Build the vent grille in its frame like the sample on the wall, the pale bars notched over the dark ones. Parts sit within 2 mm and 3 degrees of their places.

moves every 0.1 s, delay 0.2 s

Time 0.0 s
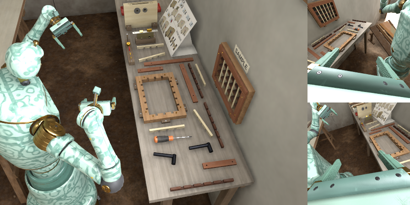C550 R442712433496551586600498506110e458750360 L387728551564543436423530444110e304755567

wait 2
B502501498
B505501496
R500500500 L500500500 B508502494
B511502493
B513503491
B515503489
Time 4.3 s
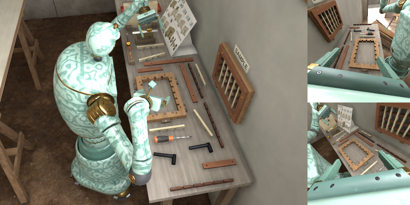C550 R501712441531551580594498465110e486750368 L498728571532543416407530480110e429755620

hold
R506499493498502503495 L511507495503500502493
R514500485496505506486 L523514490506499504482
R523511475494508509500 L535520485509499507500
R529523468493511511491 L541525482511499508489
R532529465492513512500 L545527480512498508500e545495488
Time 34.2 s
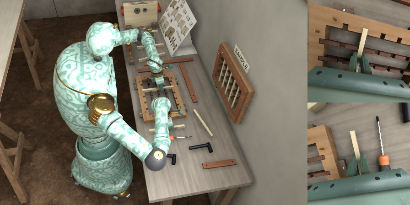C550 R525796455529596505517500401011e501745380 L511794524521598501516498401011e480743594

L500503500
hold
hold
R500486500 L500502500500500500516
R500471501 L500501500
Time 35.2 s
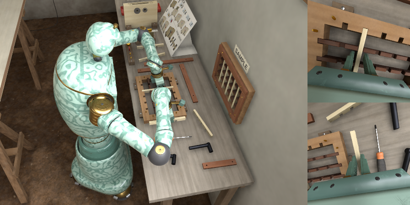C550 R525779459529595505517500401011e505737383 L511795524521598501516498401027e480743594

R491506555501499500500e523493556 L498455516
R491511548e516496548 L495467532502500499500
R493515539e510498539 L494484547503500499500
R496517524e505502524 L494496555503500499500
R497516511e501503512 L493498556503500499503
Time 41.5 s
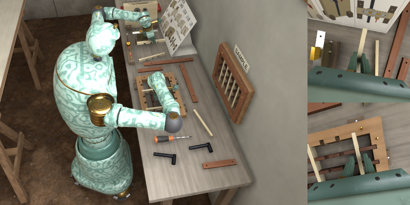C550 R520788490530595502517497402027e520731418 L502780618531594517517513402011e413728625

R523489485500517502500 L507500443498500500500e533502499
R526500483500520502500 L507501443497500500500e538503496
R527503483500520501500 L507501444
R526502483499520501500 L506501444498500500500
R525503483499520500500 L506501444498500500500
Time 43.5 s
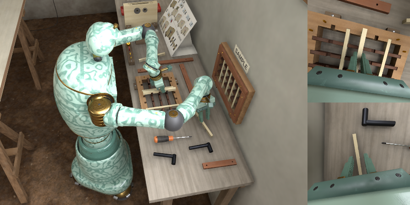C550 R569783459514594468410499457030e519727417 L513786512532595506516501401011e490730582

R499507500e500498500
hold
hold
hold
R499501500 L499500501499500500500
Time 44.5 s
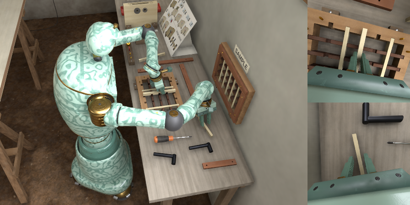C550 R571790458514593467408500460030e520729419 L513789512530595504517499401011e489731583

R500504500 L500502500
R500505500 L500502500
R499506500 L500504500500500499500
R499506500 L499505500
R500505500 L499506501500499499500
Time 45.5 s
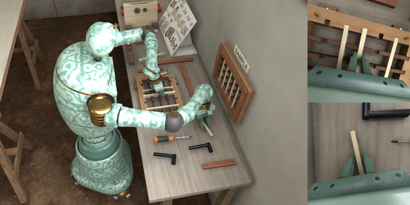C550 R571796458514593467408500460014e520733419 L513794512532594504517499401011e489734583

L500505501
L500504501
hold
hold
R500486500 L500502501501500499516
R499470501500499500500 L500501501
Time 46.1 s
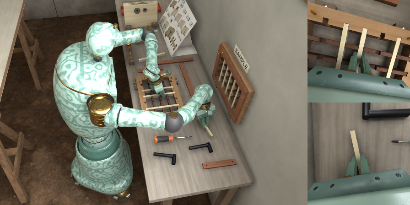C550 R571796458514593467408500460011e520733419 L513796512532595504517499401011e489734583

R496457504501496500500 L499498500500500500500
R490456508501493501500 L498494499
R482469514502488502500 L499484500
R475487519502484503500 L500473501
R472497522502481503500 L498466510500499500500
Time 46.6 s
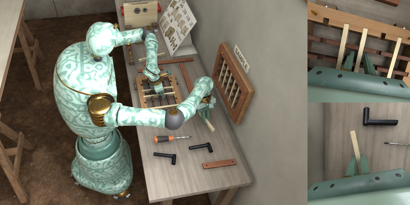C550 R569781460516594469411500455011e519724417 L513795513532595505517499401027e489734582

R472500523503480502500 L496465522500498500500
R472500523503480502500 L495477538500497500500
R472501522502481502500 L494491548500497500500
R472501523502481501500 L493499553500496501500
R472501523502481500500 L493500554500496501500
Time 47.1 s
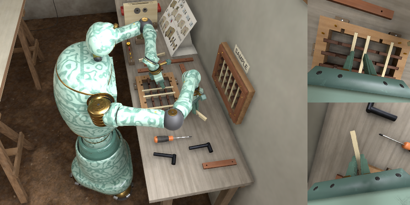C550 R557778470521595478428499431011e519722415 L512781519533594505518499402027e484725591

R472500522502480500500 L493500553500496501500
R472500521501480500500 L493501553501496500500
R472501522501481499500 L493501553501496500500
R472501523501481499500 L493500553501496500503
R472500522500481499500 L493500553500496501500
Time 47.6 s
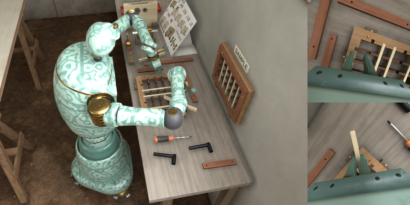C550 R541779482526596489460501408011e519722416 L509781549531595507526499403027e463725612

R473500522500480498500 L493501553500496501500
R473500522500480497500 L493501553501496500500
R472501522500481497500 L493500553501496500500
R475505520500483497500 L493501553500496500500
R478509517500485498500 L493503552500496500500
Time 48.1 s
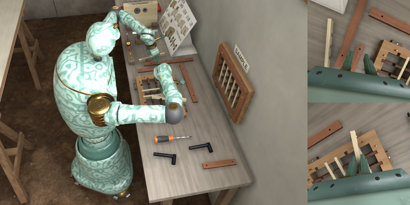C550 R527779494532595499495501400011e520722423 L506781577530595509532499405030e437727623

R485513511500490499500 L494510543501497500500
R493515505500495499500 L496516534501497500500
R498512501 L498517520
R499507500 L499515508
L499510501
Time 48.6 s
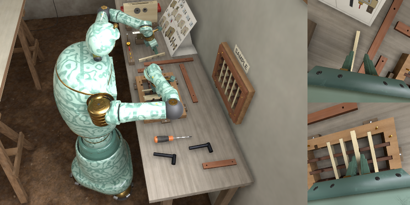C550 R518785502535593506517500401011e520724430 L503786601529595511538499407030e421728625

L499505499
hold
hold
hold
hold
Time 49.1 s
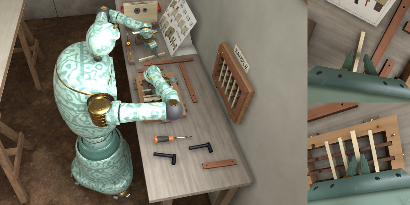C550 R518787502535593506517500401011e520726430 L503790603529595512538500408030e420729626

R500500500 L500500500
R499501500501500501500 L500502500
R499502500 L499504499
R499503499 L499505499
R499504500500500501500 L500505500
R500504500 L500505500
R501503500 L499505500
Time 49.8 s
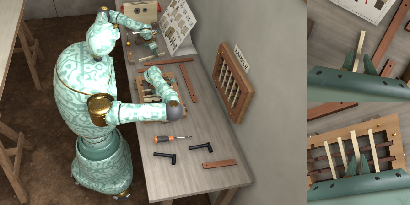C550 R518788502534594507517501401011e520726430 L503792603529595512538500408030e420729625

R500502500500500499500 L499505500
R499503500 L499505500
R499504500501500498500 L500505500
R500504500501500498500 L500505500
R499504499 L500505500
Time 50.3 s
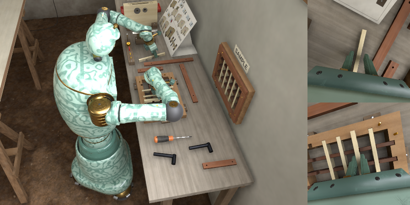C550 R518790502535594507517501401011e520728430 L503795603529595512538500408030e420730625

R499506499 L499505500500500500470
R499506500
R499505500
R499505500 L500501500
R499505499
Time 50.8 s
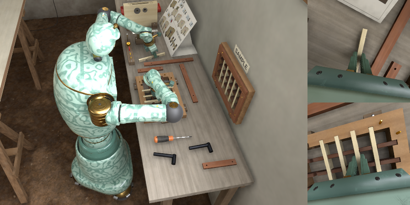C550 R518793502536593507517501402011e520730430 L503797603529595512538499408011e421730625

hold
hold
R499500500
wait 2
R500501500499500499500
R501502500497500498500
R501502500
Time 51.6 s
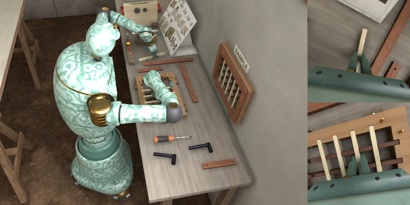C550 R518795502536593507517501402011e520731430 L503797603529595512538499408011e421730625

R501503500
hold
R501504500
hold
hold
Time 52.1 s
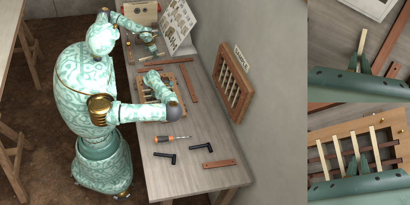C550 R518795502537593505517498402011e520730432 L503797603529595512538499408011e421730625

R501503500500500500516 L500488499
R501502500 L500473498
R501501500 L501460493500501500500
R500495499 L501457484
R500484499 L503468468500503500500e517489500
R502473498 L505484454500505501500e527492499
R507466491 L506495448500505501500e536495496
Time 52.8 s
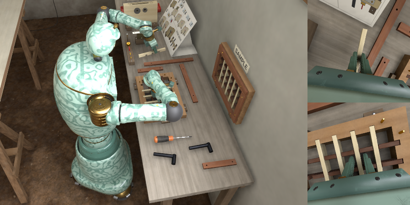C550 R518795502537593505517498402027e520730432 L503783600529595512538500407011e421728626

R515466481500500499503 L505501446500505500500e540498493
R523477470 L506502445500505500500e543497491
R529491461 L505502445500506500500
R533498457 L506501445499506500500
R533499457500500500504 L505501446499505500500
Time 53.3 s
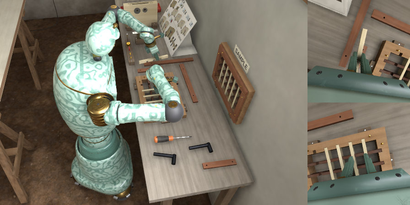C550 R524780495538592505517499402030e520721422 L505780574530595510530501405011e440725623

R532499457500501500500 L505502447500505500500
R532500457 L505503448500505500500
R532500458 L505507454500505500500
R532500458500500500504 L504512464
R533500458 L501515479499502500500
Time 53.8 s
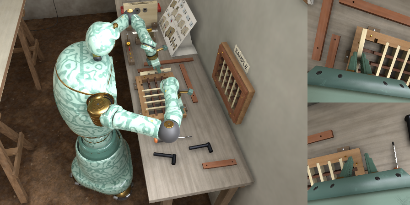C550 R541780472537593505517499401034e513721397 L508781546530595507520501402011e465725611

R532500458500501499500 L500514491
R532499458 L500510498
R532499458500501499504 L500505500
R532500458
R533500457
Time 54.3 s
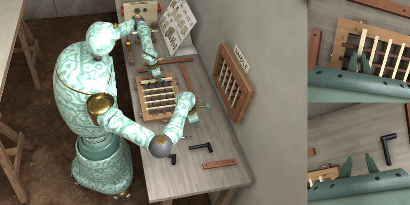C550 R559780450537593506516499401038e505723382 L509788536530595505517500401011e474730603

R533499458
R533499457500501500504
R532499457
R532500458
R530500461 L499500500
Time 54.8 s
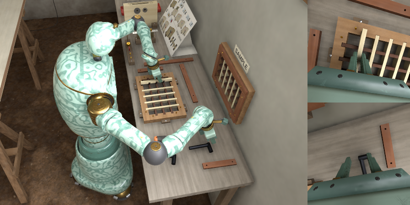C550 R576779427537593506516500401046e501725377 L509788536530595505517500401011e474730603

R527499464
R521499473
R514499482499501499503
R507499491
hold
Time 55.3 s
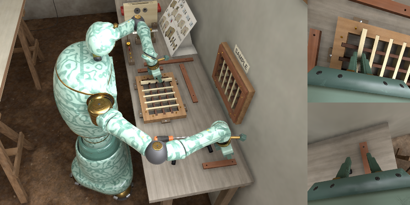C550 R591779408536593506515501401046e503726379 L509788536530595505517500401011e474730603

hold
hold
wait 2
L499500500
L499501501500501501500
L499503501500501502500
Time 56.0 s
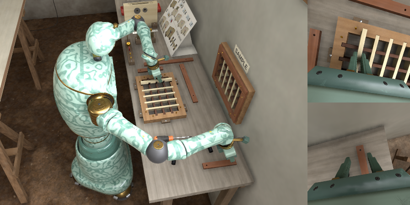C550 R593779406537593505515500401049e503727380 L509788536530595505517500401011e474730603

L499505501
L499505500e501499500
L500503500
L501502500
L500502500
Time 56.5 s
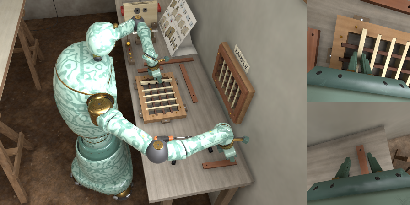C550 R593779406537593505515500401049e503727380 L509790536529596505516500401011e474730604

L500503500500500498500
L500505500501500498500
L499506500501500498500
L499505500
L500505501
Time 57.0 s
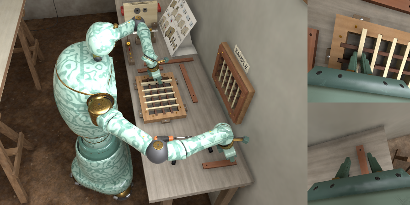C550 R593779406537593505515500401049e503727380 L509792536530595505516500401011e474731603

L500505501
L500505500
L500505500
L500504500
hold
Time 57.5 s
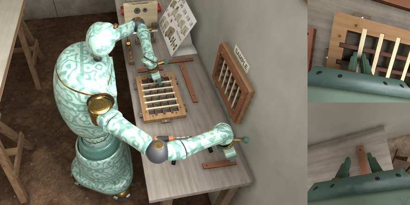C550 R593779406537593505515500401049e503727380 L509795536531595505516500401011e474733603

hold
L500502501500500500516
hold
L500500500
L499495500
L499485499
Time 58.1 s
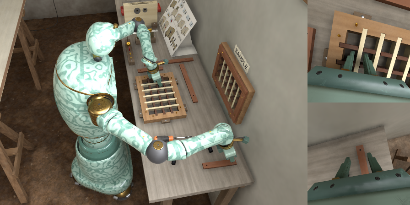C550 R593779406537593505515500401049e503727380 L509796536531595505516500401027e474733603

L499475501
L498467508
L496465518500500500508
L494475533
L492490544499500501506
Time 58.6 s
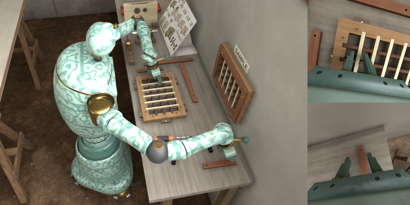C550 R593779406537593505515500401049e503727380 L509787537531595506516500401027e473728605

L491499550
L491501550500500501505
L492501545
L493501539500500501500
L495500530
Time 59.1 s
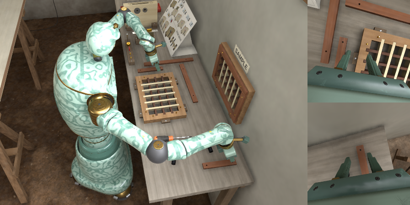C550 R593779406537593505515500401049e503727380 L505781559530595504516500401046e451726619

L496500522
L498500511
hold
hold
hold
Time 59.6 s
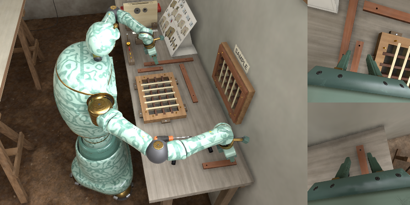C550 R593779406537593505515500401049e503727380 L503781573529595504516499401046e436727624

L499499500
B499500500
B491500499
B480500498
B474501497
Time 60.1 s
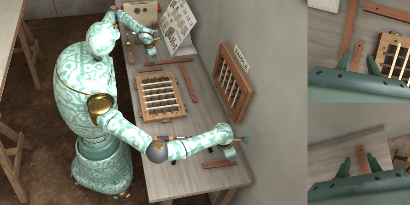C550 R593779406537593505515500401049e503727380 L503781573529595504516500401046e436727624

B479501497
hold
hold
hold
hold
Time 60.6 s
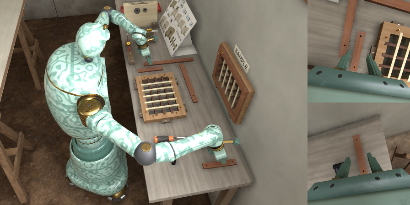C550 R582779403538593505514500401049e493727377 L494781571530595504515500401046e428727622

hold
hold
hold
hold
hold
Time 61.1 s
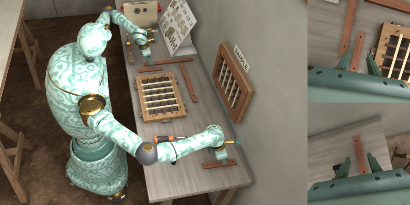C550 R583779403537593505514500401049e493727377 L495781571529595504515500401046e428727622

R496511498 L499511501
R494523496 L500521502
R493526495 L500522502500499500500
R494519496 L500516501501499500500
R496511497 L500510501
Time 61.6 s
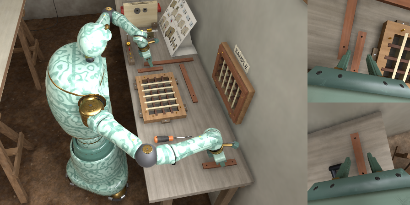C550 R582786402537593505514500401049e493729376 L495787572529596504515500401046e428728622

R498506498 L500506500
hold
hold
hold
R499500500 L498509499
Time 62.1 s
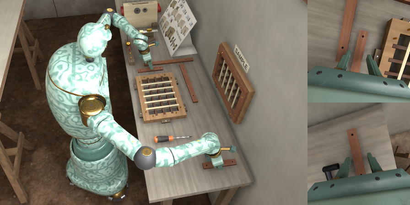C550 R581790401537593505514500401049e491731375 L495791572529596505516500401046e429730622

L497517498
L497518498
L499513499
L499508500
L499504500500501500460
L500502500500501500460
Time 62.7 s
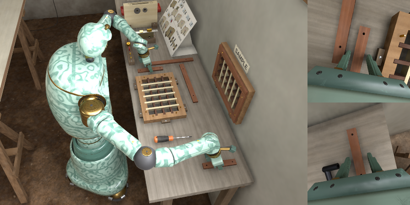C550 R580790401537593505514500401049e491731375 L495797571529596505516500401046e430732622

L501501500500500500460
L501500500500500500490
L500500500500500500490
L500500500500500500490
hold
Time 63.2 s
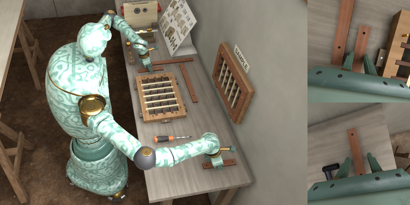C550 R580790401537593505514500401049e491731375 L495798571529596505516500401029e430733621

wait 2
L499487500
L500472499
L502459493499500500500
L504456485
L508468470e532485489
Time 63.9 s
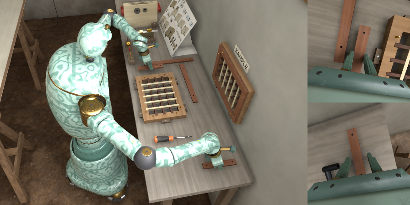C550 R580790401537593505514500401049e491731375 L495791571529595505516500401029e429731622

L513483457500499500500
L513499456
L511508463
L506513478
L502514490500500500500
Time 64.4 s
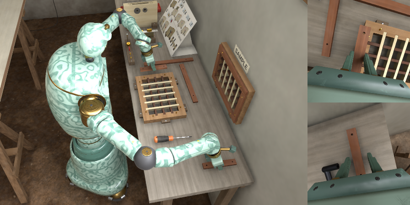C550 R581791401537593505514500401049e491731375 L500781553529596505517500401029e446726616

L500511497
L500506499
L500502500
hold
hold
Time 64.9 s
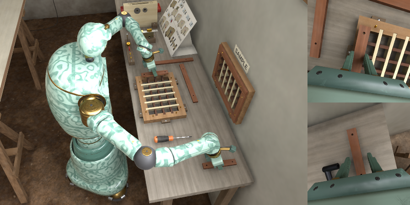C550 R580790401537593505514500401049e491731375 L501786549529596505517500401029e453729612

hold
L499500501500500499500
L499501502500500497500
L499503502
L499505501
L500505500
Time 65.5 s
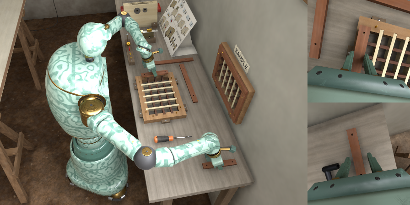C550 R580790401537593505514500401049e491731375 L501787549531595505517499401029e452729612

L500505500
L499504500
L499504500500501501500
L499505500500501502500
L499505500
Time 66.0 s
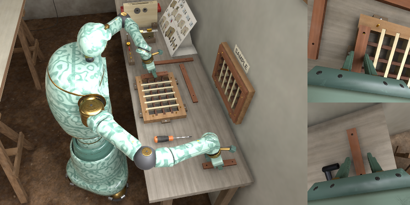C550 R580790401537593505514500401049e491731375 L501789549531595505517499401029e452731612

L499504501
L499503501
L500503501
hold
hold
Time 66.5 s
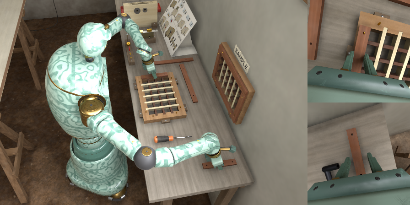C550 R580790401537593505514500401049e491731375 L501791549529595504516499401029e452732612

L500503501500500500516
L500502501
L500501501
L500496501
L500485500
L501473502
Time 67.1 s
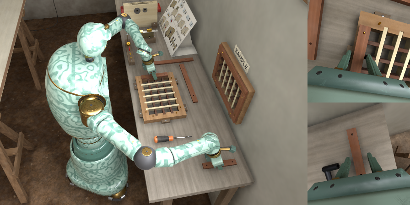C550 R580790401537593505514500401049e491731375 L501792549529596504516500401045e452732612

L511472513
L522477527500500499500
L531487537
L533495541500501499503
L535498543
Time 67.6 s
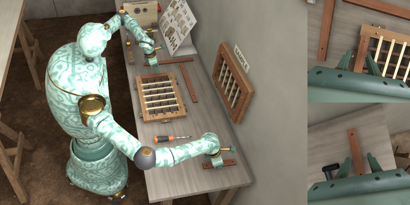C550 R580790401537593505514500401049e491731375 L506781555530595505516500401045e450727614

L535499543500500498500
L536499543501500498500
L534501541501500498500
L530508536e506501497
L523516529501500498500
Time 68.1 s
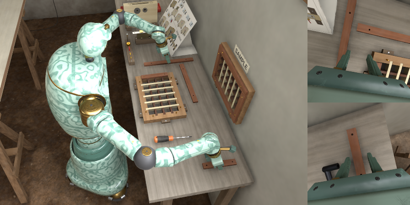C550 R580790401537593505514500401049e491731375 L525780577531595504516500401048e447727615

L514518518
L506517507
L501511501
L499506499
hold
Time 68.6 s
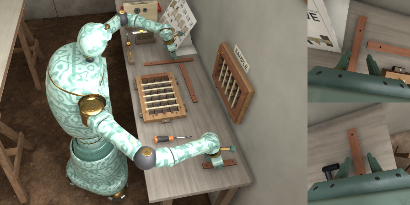C550 R580790401537593505514500401049e491731375 L535787589533594505515500401048e449730614

hold
L500500500
hold
L499501501
L499509505
L498518508
